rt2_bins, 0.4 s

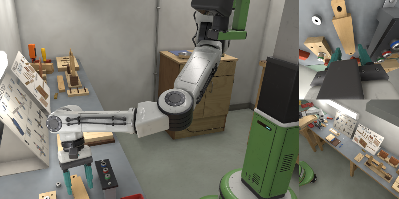R 846 142 45, -5 34 -94, -99 -15 0, 54. Base. Camera 873 824 622, -32 -87 -38, -94 33 4

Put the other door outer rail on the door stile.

0 128 128 110 128 128 128 107 128 128 128
